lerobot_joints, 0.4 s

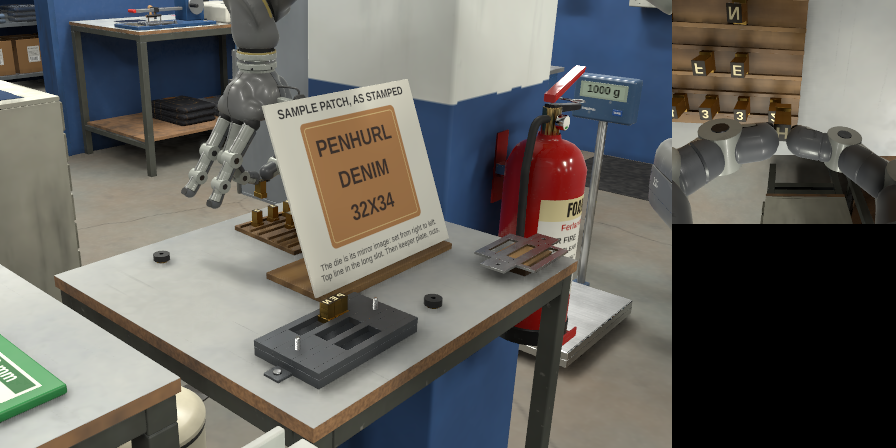R joints 25 55 -6 66 -14 67 -101, 673 -340 96, 1 -2 -100, 62 78 -1, 4, tips 0 -16 158, 30 109 169, 0 12 160, -30 112 168. Torso joints 791. Base. Camera 418 760 446, 11 -93 -35, -99 -12 1
{"j1.pos": 25.4, "j2.pos": 55.4, "j3.pos": -5.9, "j4.pos": 66.3, "j5.pos": -13.7, "j6.pos": 67.4, "j7.pos": -101.2, "grip.pos": 3, "thumb_x.pos": 0.0, "thumb_y.pos": -15.9, "thumb_z.pos": 158.2, "index_x.pos": 30.3, "index_y.pos": 108.7, "index_z.pos": 169.3, "middle_x.pos": 0.0, "middle_y.pos": 11.9, "middle_z.pos": 160.5, "ring_x.pos": -30.3, "ring_y.pos": 111.5, "ring_z.pos": 167.8, "t1.pos": 790.8, "forward.pos": 0.0, "left.pos": 0.0, "turn_left.pos": 0.0}

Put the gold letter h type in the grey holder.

{"j1.pos": 17.6, "j2.pos": 57.7, "j3.pos": -6.1, "j4.pos": 62.8, "j5.pos": -14.6, "j6.pos": 67.7, "j7.pos": -93.3, "grip.pos": 0, "thumb_x.pos": 0.0, "thumb_y.pos": -13.0, "thumb_z.pos": 156.3, "index_x.pos": 30.3, "index_y.pos": 108.3, "index_z.pos": 169.6, "middle_x.pos": 0.0, "middle_y.pos": 7.8, "middle_z.pos": 158.4, "ring_x.pos": -30.3, "ring_y.pos": 115.4, "ring_z.pos": 164.7, "t1.pos": 790.8, "forward.pos": 0.2, "left.pos": 0.0, "turn_left.pos": 0.0}
